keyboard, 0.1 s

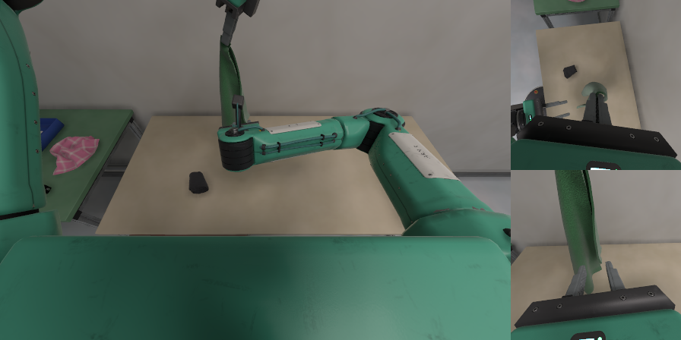R -43 385 416, -1 47 89, 99 -13 8, 38. L -74 190 530, -40 90 14, 33 0 94, 3. Base. Head 0 57. Camera 1549, 0 84 54, 100 0 0

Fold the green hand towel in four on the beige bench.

L> x1
